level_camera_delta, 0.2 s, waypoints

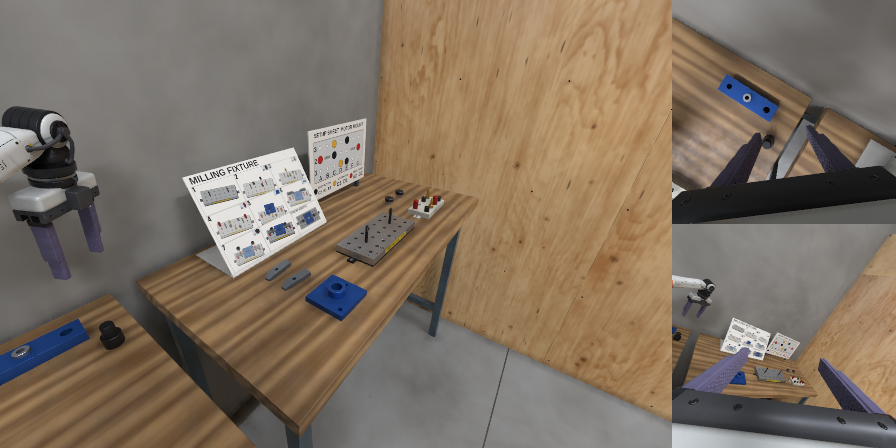R 255 2 114, -34 7 94, 84 -42 34, 128. L -522 340 487, -15 99 0, -3 0 100, 82. Base. Head 28 28. Camera 1398, 0 47 88, 100 0 0

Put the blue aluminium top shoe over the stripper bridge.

R500500500 L481519484500483497500 B500500500
